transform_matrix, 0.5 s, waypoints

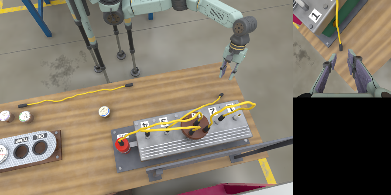R 857 255 149, 31 -24 -92, -92 -32 -23, 32. Base. Camera 1036 -333 1022, -32 21 -92, 57 82 -1
matrix: 0.239 -0.919 0.312 0.857 -0.915 -0.321 -0.243 0.255 0.323 -0.228 -0.918 0.149; gripper: 0.032
base: 0.000 0.000 0.000

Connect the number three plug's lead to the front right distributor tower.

matrix: 0.183 -0.954 0.239 0.862 -0.945 -0.237 -0.224 0.292 0.271 -0.185 -0.945 0.130
